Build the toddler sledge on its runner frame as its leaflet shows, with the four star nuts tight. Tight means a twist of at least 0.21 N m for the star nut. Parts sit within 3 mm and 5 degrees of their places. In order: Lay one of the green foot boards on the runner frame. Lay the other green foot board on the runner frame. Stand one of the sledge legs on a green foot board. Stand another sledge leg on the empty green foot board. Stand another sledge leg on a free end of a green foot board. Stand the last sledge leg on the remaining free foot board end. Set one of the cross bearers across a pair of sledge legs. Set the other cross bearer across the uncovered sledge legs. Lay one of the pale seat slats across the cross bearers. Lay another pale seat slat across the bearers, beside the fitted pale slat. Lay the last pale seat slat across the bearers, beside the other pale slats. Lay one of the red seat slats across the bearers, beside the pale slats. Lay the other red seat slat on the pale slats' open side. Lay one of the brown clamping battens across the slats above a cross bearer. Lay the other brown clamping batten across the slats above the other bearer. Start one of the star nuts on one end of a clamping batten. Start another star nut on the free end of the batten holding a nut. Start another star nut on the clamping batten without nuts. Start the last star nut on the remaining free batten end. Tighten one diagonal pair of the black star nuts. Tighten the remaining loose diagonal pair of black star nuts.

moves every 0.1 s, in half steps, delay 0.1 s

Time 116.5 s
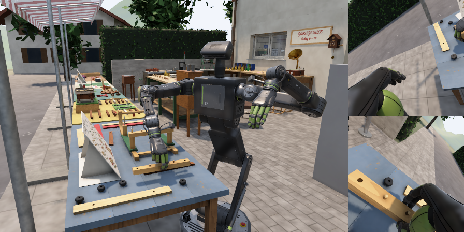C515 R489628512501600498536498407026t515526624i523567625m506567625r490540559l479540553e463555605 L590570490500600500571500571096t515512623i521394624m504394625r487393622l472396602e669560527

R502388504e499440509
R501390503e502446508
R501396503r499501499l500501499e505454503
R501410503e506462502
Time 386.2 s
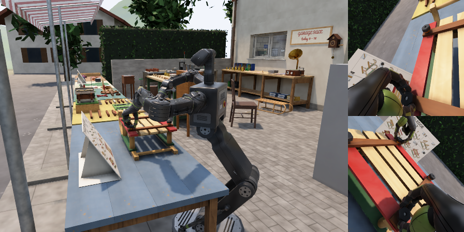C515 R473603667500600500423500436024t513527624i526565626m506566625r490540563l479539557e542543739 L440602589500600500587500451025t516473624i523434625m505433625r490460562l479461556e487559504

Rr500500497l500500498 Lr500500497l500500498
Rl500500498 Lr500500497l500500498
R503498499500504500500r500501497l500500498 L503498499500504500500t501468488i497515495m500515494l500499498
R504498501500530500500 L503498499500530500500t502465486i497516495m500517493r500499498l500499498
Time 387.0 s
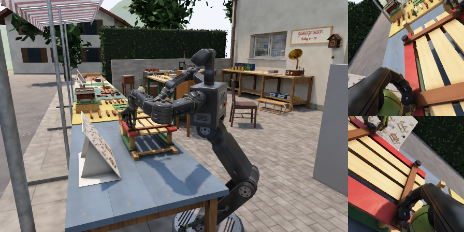C515 R473603667500600500403500476024t513527624i524566626m507566625r490541557l478541552e540539736 L440603588500600500556500417024t516473624i524435625m507433625r490459557l478459551e490561502

R503500502500592500500 L502498501502592501500r500498499
R502500501500594500500t509537484i494477491r500502499l500501500e434470433 L501498503502594501500e455470532
R502500501500600500500 L501498503501600503500
R503500502500604500500 L501498503501606503500
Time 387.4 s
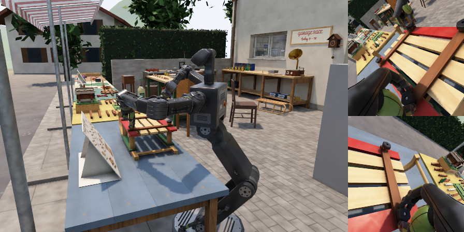C515 R473603667500600499410500543023t512527624i526564626m507566625r490543556l478542551e528534726 L440603588500600500491500400024t518472624i523434625m506434625r490457556l478459551e484558506

R503500502500606500500e435490417 L499498504500608500500t498465485
R504500501501592498500 L501498506500592500500
R504498501501552498500t512537484 L502496504500552500500t495465485i498519493
L505496503500518500500
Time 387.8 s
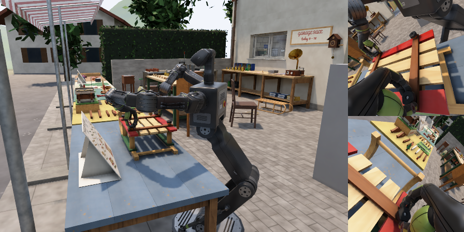C515 R473604667500600500457500591023t510527624i525564626m507567625r490543556l478542551e516531711 L439603588500600500430500429023t521472624i523433625m506435625r490457556l478459551e471553518

Rt515538483 Lt493465485m500515493
hold
L505496503500508500500t492465485
L505496503500524500500
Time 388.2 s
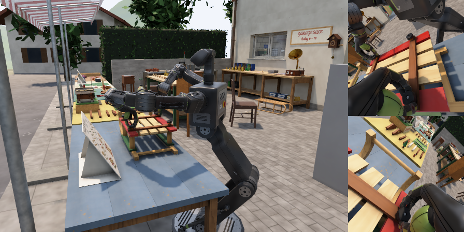C515 R473603667500600500459500591024t510527624i525564626m507566625r490543556l478542551e515531709 L439603588500600500427500431023t521472624i524434625m506435625r490457556l478459551e470552519

Rt515538484 L505496503500532500500
hold
Rt516538483i495477491 L503496502500508500500t492465484
hold
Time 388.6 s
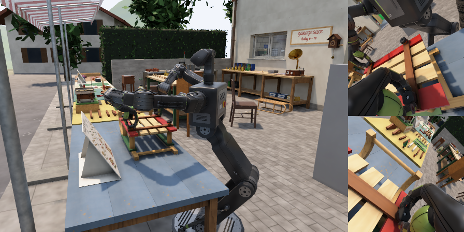C515 R473603667500600500459500591024t511527624i525564626m507566625r490543556l478542551e515531709 L439603588500600500418500442023t519473624i524434625m506435624r490457556l478459551e468552523

hold
R504500501500526500500
R503500499500544500500
R503500499500534500500 Lt493465485
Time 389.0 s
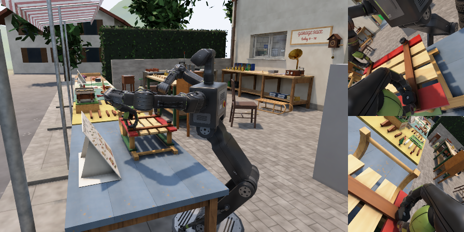C515 R473603667500600500470500595024t514526624i524565626m507566625r490543556l478542551e514532708 L439603588500600500418500443024t517473624i524434625m506435625r490457556l478459551e467552523

hold
hold
Rt506537484
R507500500500506500500e498494492
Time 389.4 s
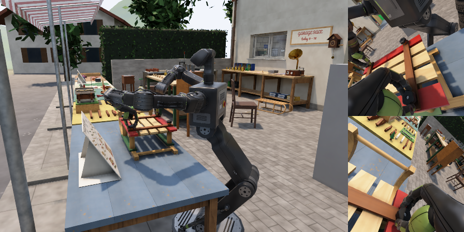C515 R473604667500600500479500598023t519527624i523564626m507566625r490543556l478542551e512533706 L439603588501600500418501443024t515473624i524434625m506435625r490457556l478459551e467552523

R507500500500532500500e494482470
R507500500498556499500e490478457 Le499492504
R506500499498544499500
hold
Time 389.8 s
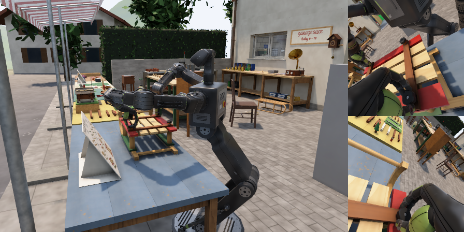C515 R473604667500600500504500600023t518527624i523564626m507566625r490543556l478542551e511529701 L439603588501600500418501443024t515473624i524434625m506435625r490457556l478459551e468551523

R507500500t506537484
hold
R507500500500508500500e499494490
R507500500500532500500e497484472
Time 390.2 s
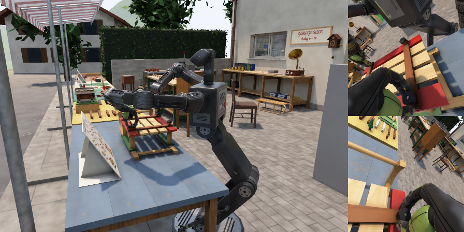C515 R473604667500600500507500600024t517527624i523564626m507567625r490543556l478542551e511529700 L439603588501600500418501443024t515473624i524434625m506435625r490457556l478459551e468551523

R507500500498554499500
R507500500498544499500
hold
hold
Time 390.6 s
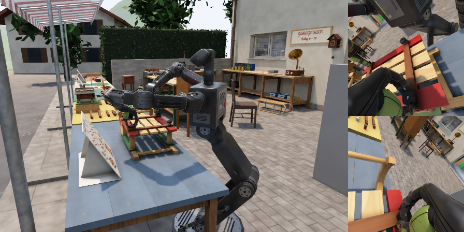C515 R473604667500600501534499594024t514527624i523563626m507567625r490543556l478542551e510528696 L439603588501600500418501443024t514473624i524434625m506435625r490457556l478459551e468551523

Rt507529490i498484494m498485494 Lt497473490i498515495m500512495
Rt502510498i499494499m499495499 Lt498491498i499505499m500504499
Rt500499500i500501500m500501500 Lt500501500i500499500m500499500
Rt500497500i499504500m501503500 Lt500503500i500497500m500497500
Rt500496500i499505500m501505500 Lt499504500i500495500m500495500
